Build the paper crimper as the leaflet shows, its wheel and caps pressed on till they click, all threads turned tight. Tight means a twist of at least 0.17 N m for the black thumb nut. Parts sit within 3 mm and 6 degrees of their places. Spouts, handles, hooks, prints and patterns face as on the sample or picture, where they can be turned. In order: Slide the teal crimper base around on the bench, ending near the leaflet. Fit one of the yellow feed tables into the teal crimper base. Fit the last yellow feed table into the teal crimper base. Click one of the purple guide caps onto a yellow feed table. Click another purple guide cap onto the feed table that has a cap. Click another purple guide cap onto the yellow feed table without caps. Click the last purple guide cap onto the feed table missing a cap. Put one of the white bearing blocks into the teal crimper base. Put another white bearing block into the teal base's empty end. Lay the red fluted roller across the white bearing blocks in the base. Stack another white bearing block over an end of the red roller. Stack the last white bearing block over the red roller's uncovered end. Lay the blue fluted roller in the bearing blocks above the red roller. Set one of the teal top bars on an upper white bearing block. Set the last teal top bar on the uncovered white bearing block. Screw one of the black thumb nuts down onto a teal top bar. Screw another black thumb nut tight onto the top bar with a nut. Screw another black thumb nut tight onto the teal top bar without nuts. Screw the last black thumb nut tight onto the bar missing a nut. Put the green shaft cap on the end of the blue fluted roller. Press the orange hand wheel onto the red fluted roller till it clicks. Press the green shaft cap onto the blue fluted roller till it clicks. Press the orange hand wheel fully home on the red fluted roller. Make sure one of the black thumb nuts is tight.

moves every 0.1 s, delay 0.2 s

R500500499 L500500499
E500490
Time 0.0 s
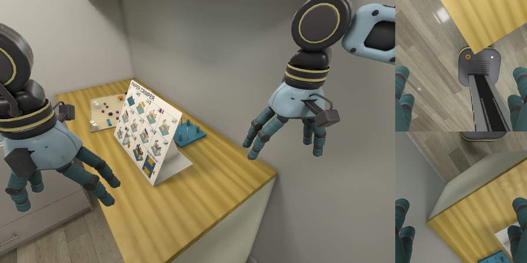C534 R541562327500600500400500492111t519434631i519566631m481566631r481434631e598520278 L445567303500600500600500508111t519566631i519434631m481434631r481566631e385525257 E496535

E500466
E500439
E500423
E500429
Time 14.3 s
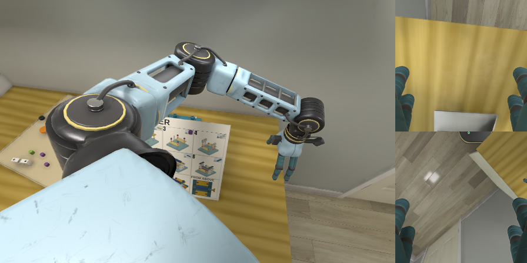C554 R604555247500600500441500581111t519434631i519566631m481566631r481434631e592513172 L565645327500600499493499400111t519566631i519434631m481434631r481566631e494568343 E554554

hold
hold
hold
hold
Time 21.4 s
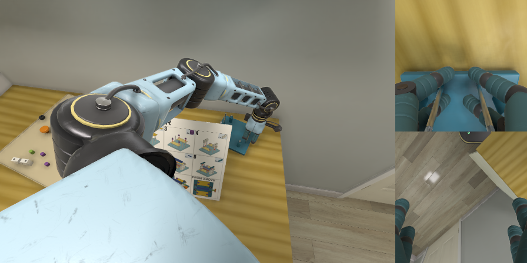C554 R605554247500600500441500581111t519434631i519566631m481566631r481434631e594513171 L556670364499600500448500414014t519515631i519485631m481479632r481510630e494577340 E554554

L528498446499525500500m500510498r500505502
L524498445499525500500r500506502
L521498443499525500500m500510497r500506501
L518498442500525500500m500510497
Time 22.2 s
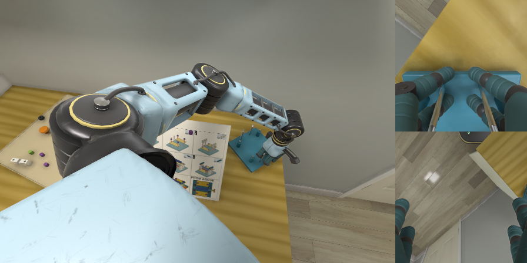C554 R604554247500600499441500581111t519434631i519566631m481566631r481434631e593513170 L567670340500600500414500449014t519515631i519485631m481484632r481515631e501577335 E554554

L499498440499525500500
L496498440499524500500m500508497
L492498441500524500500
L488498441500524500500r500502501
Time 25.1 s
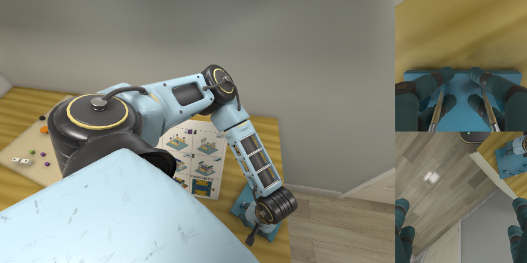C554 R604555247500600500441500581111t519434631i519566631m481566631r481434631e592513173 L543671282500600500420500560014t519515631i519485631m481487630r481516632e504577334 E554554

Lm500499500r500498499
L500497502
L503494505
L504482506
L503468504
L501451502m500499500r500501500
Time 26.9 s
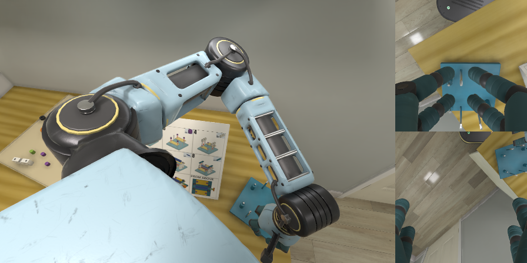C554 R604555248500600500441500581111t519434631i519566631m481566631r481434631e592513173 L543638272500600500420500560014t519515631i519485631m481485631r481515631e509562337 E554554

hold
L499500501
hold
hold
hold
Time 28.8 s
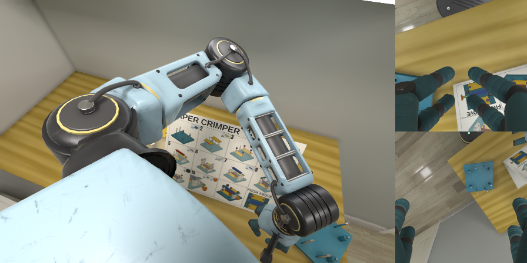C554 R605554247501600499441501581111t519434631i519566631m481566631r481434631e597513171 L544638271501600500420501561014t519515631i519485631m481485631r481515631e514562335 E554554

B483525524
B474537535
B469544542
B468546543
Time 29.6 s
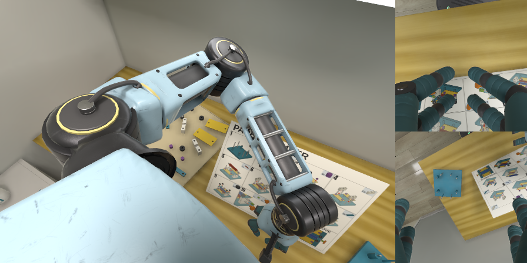C554 R604554247501600499441501581111t519434631i519566631m481566631r481434631e597513169 L544638271501600499420501561014t519515631i519485631m481485631r481515631e516562334 E554554

B494513512
B488528523
B482542534
B478550540
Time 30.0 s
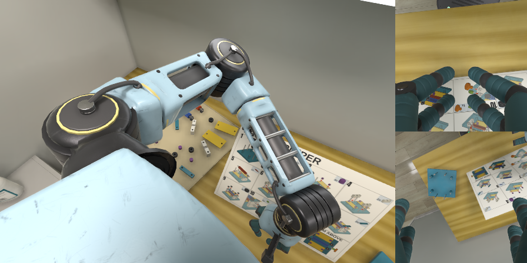C554 R604556248499600501441499581111t519434631i519566631m481566631r481434631e590514174 L542638273499600501420499561014t519515631i519485631m481485631r481515631e508562338 E554554

B477551541
B479545537
B485534528
B492519516
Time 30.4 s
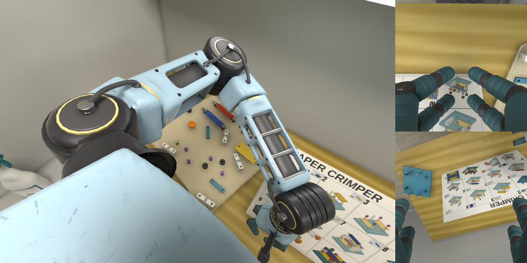C554 R603554248501600499441501581111t519434631i519566631m481566631r481434631e596513168 L543638271501600499420501560014t519515631i519485631m481485631r481515631e514562333 E554554

hold
hold
hold
hold
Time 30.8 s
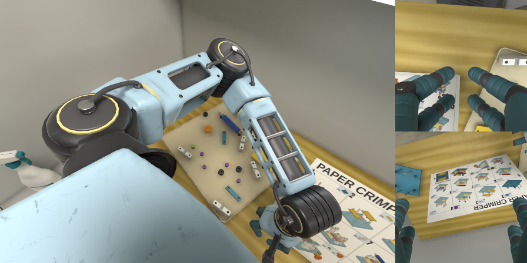C554 R605555247500600500441500581111t519434631i519566631m481566631r481434631e593514173 L544638271500600500420500561014t519515631i519485631m481485631r481515631e510563336 E554554

hold
hold
hold
hold
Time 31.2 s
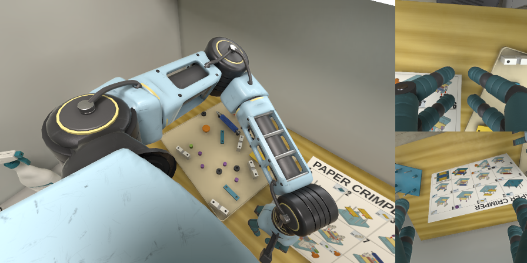C554 R604555248500600500441500581111t519434631i519566631m481566631r481434631e592513173 L542638272500600500420500560014t519515631i519485631m481485631r481515631e509562337 E554554

hold
hold
hold
hold
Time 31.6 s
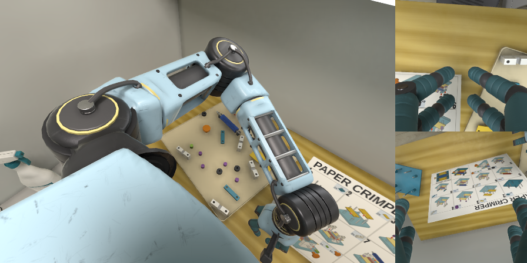C554 R604555248500600500441500581111t519434631i519566631m481566631r481434631e592513173 L543638272500600500420500561014t519515631i519485631m481485631r481515631e508562337 E554554

hold
hold
E493501
E472504
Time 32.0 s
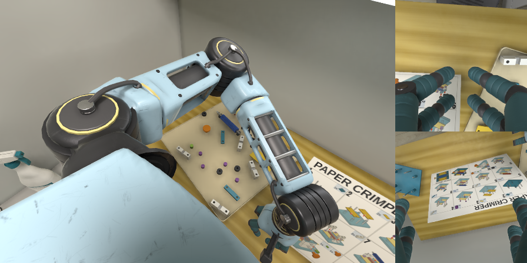C554 R604555248500600500441500581111t519434631i519566631m481566631r481434631e592513173 L543638271500600500420500561014t519515631i519485631m481485631r481515631e509562337 E554554

E441508
E407512
E378516
E358518
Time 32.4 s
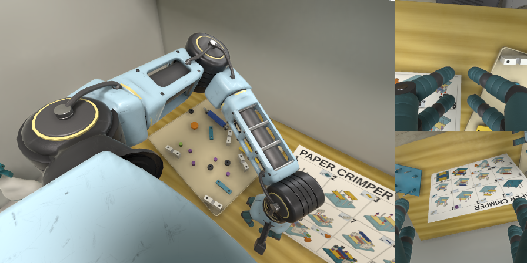C555 R601555262500600500431500572111t519434631i519566631m481566631r481434631e599513187 L537638278500600500413500549014t519515631i519485631m481485631r481515631e494562337 E547555

E350519
E354519
E370517
E397513
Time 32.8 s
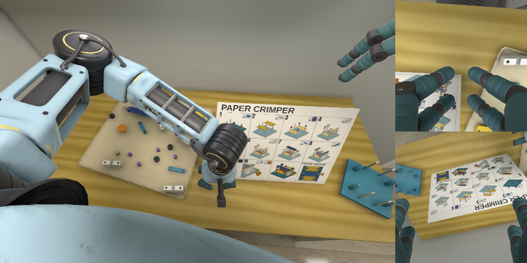C559 R568553315500600500403500522111t519434631i519566631m481566631r481434631e608512251 L506637293500600500400500493014t519515631i519485631m481485631r481515631e438561319 E513560

E433509
hold
hold
hold
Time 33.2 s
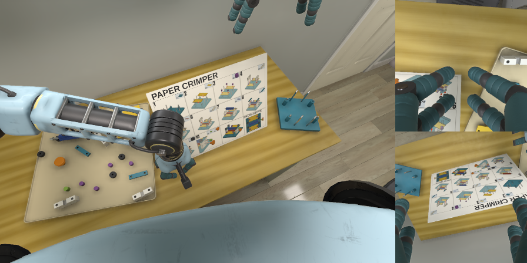C563 R529553337500600500402500480111t519434631i519566631m481566631r481434631e592511296 L482636292500600500412500453014t519515631i519485631m481485631r481515631e408560288 E489563

hold
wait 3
R499502498 L500502499
R499508498e499509501 L500508499e500509500
R500517498e499518501 L499517499e500518500
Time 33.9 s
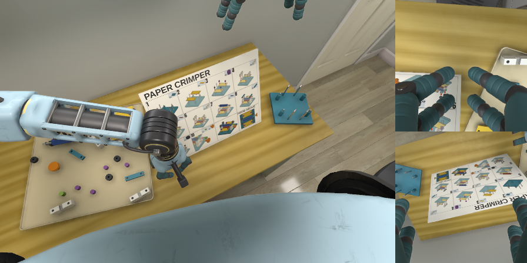C563 R526553338500600500403500477111t519434631i519566631m481566631r481434631e590511298 L480636291500600500413500450014t519515631i519485631m481485631r481515631e407560285 E487563

R500526499e499526501 L499526499e500526500
R500533499e500531501 L499533499e500531500
R499534499e500532502 L500535499e501533500
R499532498e500531501 L500533498e500531500
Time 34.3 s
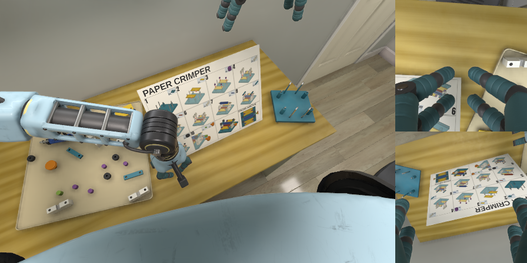C563 R526553338500600500403500477111t519434631i519566631m481566631r481434631e590510299 L480636291500600500413500450014t519515631i519485631m481485631r481515631e407559285 E487563

R500530498e499530501 L500531498e500530500
R500529498e499530501 L499530498e500530500
R500529499e499530501 L499529499e499530500
R499529499e499530501 L499529499e499530500
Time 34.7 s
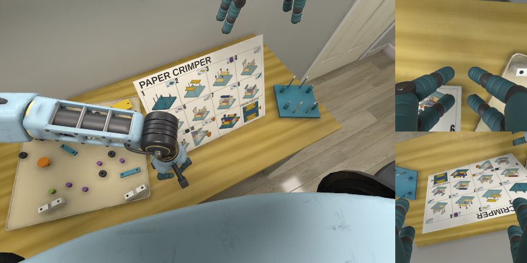C563 R526554338500600500403500477111t519434631i519566631m481566631r481434631e590510299 L480637291500600500413500450014t519515631i519485631m481485631r481515631e407560285 E487563

R499528499e498529501 L499527499e499529500
R499523499e498527500 L500523499e499527500
R500515498e498520500 L500515499e499519500
R500507498
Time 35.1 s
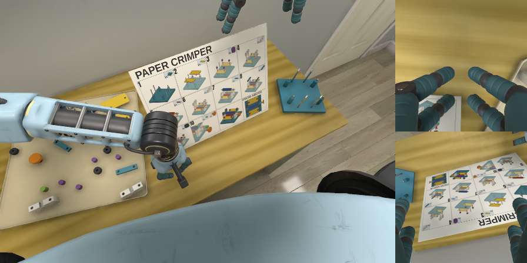C563 R526554338500600500403500477111t519434631i519566631m481566631r481434631e590510299 L480637291500600500413500450014t519515631i519485631m481485631r481515631e407560285 E487563

hold
hold
hold
R511512501500501500500t500508500i500492500m500492500r500508500 L491497500500486500500t500508500i500492500m500492500r500508500
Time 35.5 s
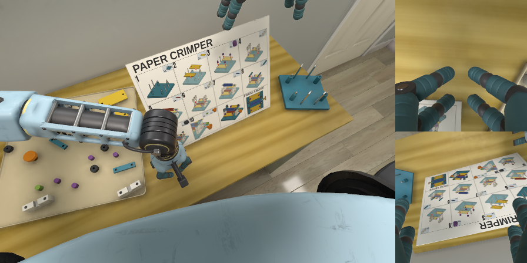C563 R526552338500600500403500477111t519434631i519566631m481566631r481434631e590511298 L480635291500600500413500450014t519515631i519485631m481485631r481515631e407560285 E487563

R524523504500502500500t500512500i500488500m500488500r500512500 L482493500500471500500t500513500i500487500m500487500r500513500
R539536508500504500500t500511500i500489500m500489500r500511500 L475489501500459500500
R548544509500505500500t500511499i500489499m500489499r500511499 L472488500500453500500r500507500
R554549510500505500500t500511500i500489500m500489500r500511500e535533486 L471488501500452500500
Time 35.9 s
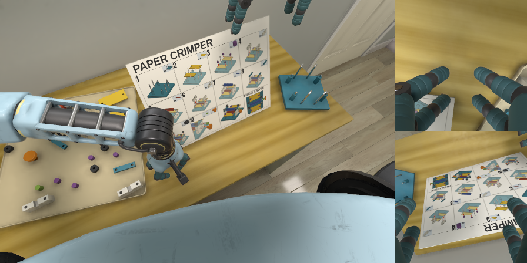C563 R530556339500600500402500479097t519443631i519557632m481557632r481443632e592513298 L477634291500600500423500437031t519524631i519477631m481477631r481524631e405560284 E487563

R555551510500505500500t500511500i500489500m500489500r500511500e533532483 L470488501500451500500
R556552511500505499500t500512500i500488500m500488500r500512500 L470488501500451500500
R555552511500506499500t500512500i500489500m500489500r500511500 L470488501500451501500
R556552511500506499500t500512500i500489500m500489500r500511500e525538483 L470488500500451501500
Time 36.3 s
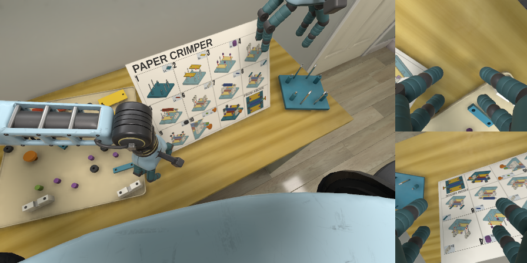C563 R544569343499600500401499483075t519455631i519547631m481547631r481453631e603523294 L469631292501600500458500409040t519528631i519472631m481472631r481528631e396559278 E487563

R556552511501506499500t500512500i500488500m500488500r500512500e523538481 L470488500500451500500
R557552511501505499500t500512500i500488500m500488500r500512500e519536482 L470488500500451500500
R557552511501505499500t500512500i500488500m500488500r500512500 L470488501500451500500
R557551510501505499500t500511500i500487500m500487500r500513500 L470487501500452501500
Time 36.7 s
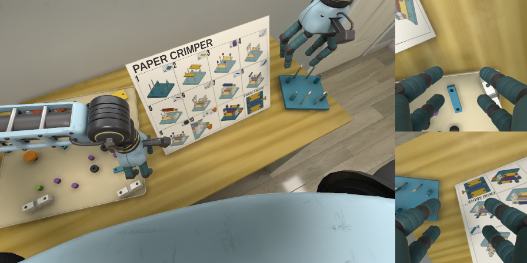C563 R563588347499600499401499490044t519472631i519532631m481532631r481468631e611534289 L459627292501600500516500401040t519528631i519472631m481472631r481528631e388558271 E487563

R557551511501506499500t500506500i500488500m500488500r500512500 L470487501500451501500
R557551511501506499500t500504500i500494500m500494500r500506500 L470488501500451500500
R556551511500506499500t500504499i500495498m500495498r500505498 L470488501500451500500
R551546510500505499500t500511496i500485494m500485494r500515494 L470488501500452500500
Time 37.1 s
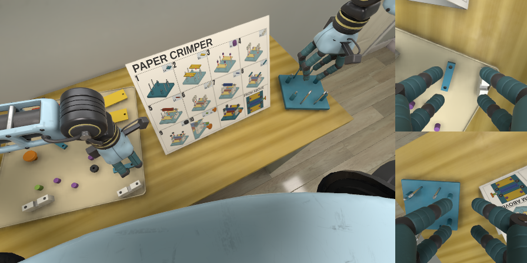C563 R581604351499600500400499496018t519483631i519518632m481518632r481482632e616543284 L450623293500600500563500422040t519528631i519472631m481472631r481528631e382557262 E487563

R543539508501504499500t500501500i500498500m500498500r500502500 L470488500500452500500
R529525506t500497501 L470488500500452501500e488491475
R516513503 L470487499500451501500
R506505501501501499500 L470487498500451500500
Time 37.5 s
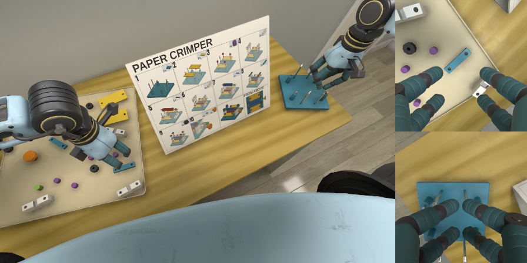C563 R596618354499600499400499501005t519489630i519510629m481510629r481490629e617546282 L441619294501600500593499464040t519528631i519472631m481472631r481528631e377555253 E487563

L471487496500451500500
Ri500501500m500501500r500499500 L471487495500451500500
L471487494500451500500
L471487492500451500500
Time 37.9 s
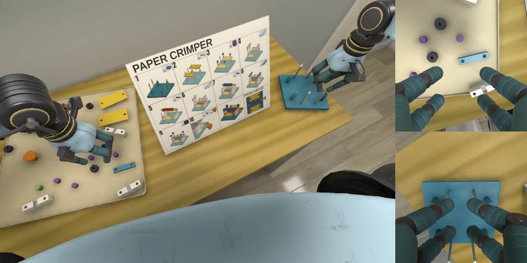C563 R599620355500600500400500502013t519485631i519514631m481514631r481486631e617546283 L432615293501600500599499516040t519528631i519472631m481472631r481528631e374553245 E487563

L471488491500452500500
L472488490499452501500
L472488489499452501500
L473487488499451501500
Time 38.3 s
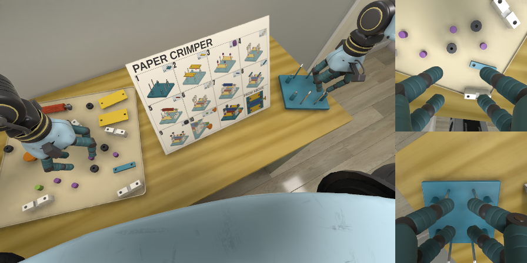C563 R599620355500600500400500502013t519485631i519515631m481515631r481485631e617546283 L423611291501600501578499563040t519528631i519472631m481472631r481528631e372551235 E487563

R500499499 L474487486500451500500
L474487486500451500500
L474488485500451500500
L473488485500451500500
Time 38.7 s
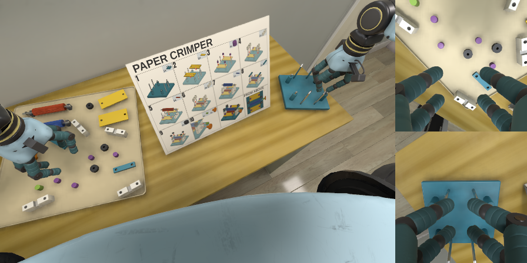C563 R599620355500600500400500502013t519485631i519515631m481515631r481485631e617546283 L415607288500600500536500593040t519528631i519472631m481472631r481528631e371550226 E487563

L473488485500451500500
L474488485500452500500
L474487486499452500500
L474488485499452500500e505500476
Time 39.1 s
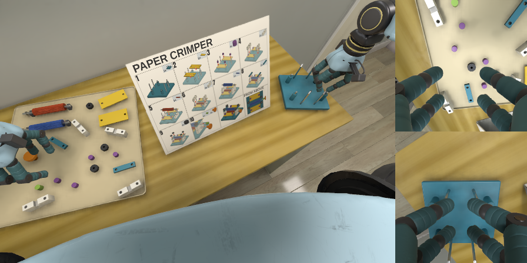C563 R599620355500600500400500502013t519485631i519515631m481515631r481485631e617546283 L407604284501600501484499599040t519528631i519472631m481472631r481528631e372548216 E487563

L473489485499451501500e505500476
L473491485500451501500e506502476
L473494485500451500500
L476503486500452500500
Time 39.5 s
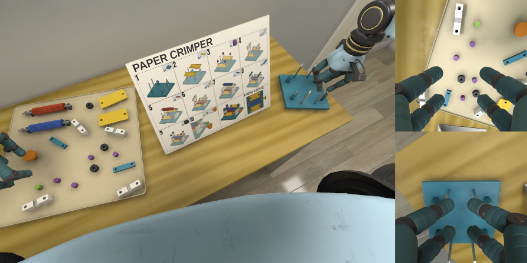C563 R599620355500600500400500502013t519485631i519515631m481515631r481485631e617546283 L399600279500600500437500578040t519528631i519472631m481472631r481528631e374547208 E487563

L481510489500454500500
L488511492499467500500
L494507496500480500500
hold
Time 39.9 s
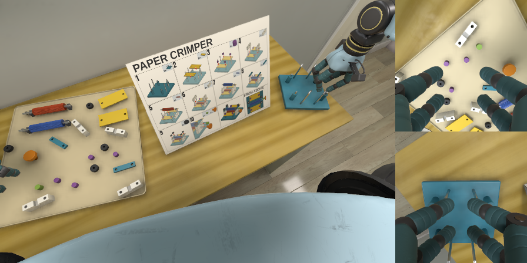C563 R599620355500600500400500502013t519485631i519515631m481515631r481485631e617546283 L392601276500600500407500537040t519528631i519472631m481472631r481528631e376547201 E487563

hold
hold
hold
hold
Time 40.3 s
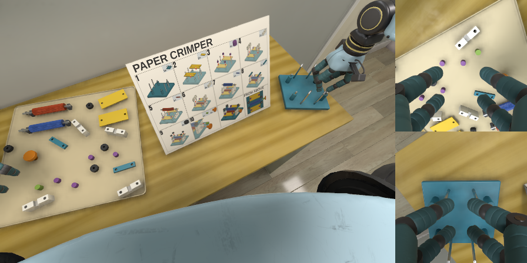C563 R599620355500600500400500502013t519485631i519515631m481515631r481485631e617546283 L391602275500600500403500526040t519528631i519472631m481472631r481528631e377547200 E487563

hold
R500499498
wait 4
R499505497
R499513496
R499524495
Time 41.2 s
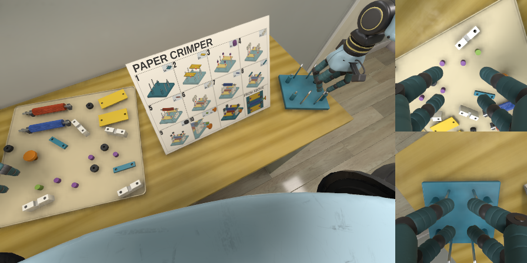C563 R599620355500600500400500502013t519485631i519515631m481515631r481485631e617546283 L391602275500600500403500526040t519528631i519472631m481472631r481528631e377547200 E487563

R500533497
R500538498500500500500
R500540499e494509512 Le499500501
R500535499e494509510
